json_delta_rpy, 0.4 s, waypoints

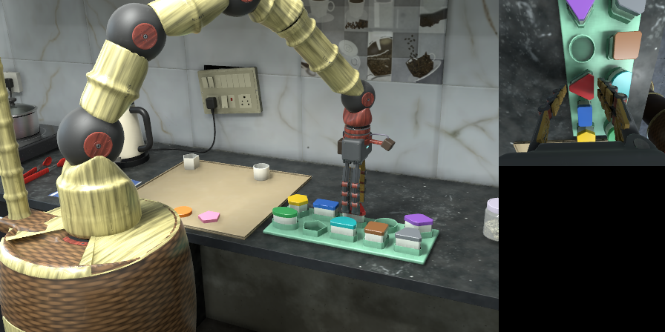R 586 -338 75, 0 0 -100, -100 -6 0, 69. Camera -730 -866 709, 79 51 -35, 53 -85 -5

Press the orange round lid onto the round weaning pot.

{"arm": {"position": {"x": -16.4, "y": 51.5, "z": 24.3}, "rotation": {"roll": 0.1, "pitch": 0.0, "yaw": -0.5}}}
